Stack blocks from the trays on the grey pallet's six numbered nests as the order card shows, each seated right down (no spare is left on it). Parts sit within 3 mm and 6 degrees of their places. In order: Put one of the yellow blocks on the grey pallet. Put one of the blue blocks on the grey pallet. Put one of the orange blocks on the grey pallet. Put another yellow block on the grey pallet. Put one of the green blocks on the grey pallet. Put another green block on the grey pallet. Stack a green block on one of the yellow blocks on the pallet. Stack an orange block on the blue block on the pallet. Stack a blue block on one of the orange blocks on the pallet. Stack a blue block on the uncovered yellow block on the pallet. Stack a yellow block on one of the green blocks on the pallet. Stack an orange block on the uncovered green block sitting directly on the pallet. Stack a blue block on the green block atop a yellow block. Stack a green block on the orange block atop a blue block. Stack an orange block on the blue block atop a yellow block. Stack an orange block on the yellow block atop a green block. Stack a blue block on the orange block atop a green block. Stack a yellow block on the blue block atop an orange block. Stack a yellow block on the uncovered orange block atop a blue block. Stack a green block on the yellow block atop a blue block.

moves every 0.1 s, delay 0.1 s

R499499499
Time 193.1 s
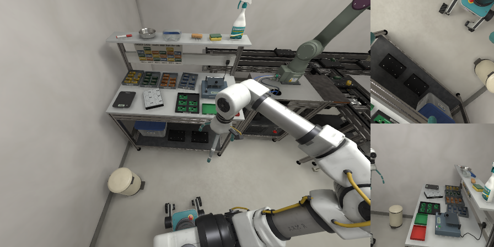C555 R535640320500600500401500484175t500404700i583548700m417548700e596575254

R498502498t500506500i495497500m505497500
R497505498t500512500i490494500m510494500e506505506
R496507498t500512500i490494500m510494500e507506508
Rt500511500i491495500m509495500
Rt500511500i490495500m510495500
Rt500511500i491495500m509495500
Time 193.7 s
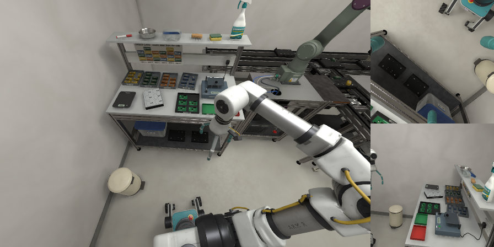C555 R534643320500600500401500484147t500421700i569540700m431540700e597576256

Rt500511500i491495500m509495500
Rt500511500i491494500m509494500
Rt500511500i491494500m509494500
Rt500511500i490494500m510494500
Rt500511500i490495500m510495500
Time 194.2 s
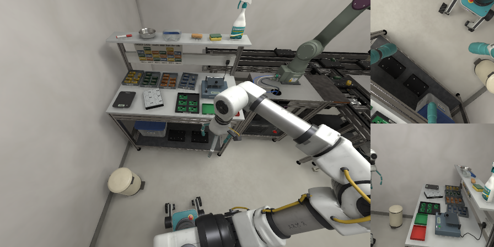C555 R534643320500600500401500484110t500440700i554531700m446531700e597576256

R498498497t500511500i490495500m510495500
R498497497t500512500i490494500m510494500
Rt500512500i490494500m510494500
Rt500512500i490494500m510494500
Rt500511500i489494500m511494500
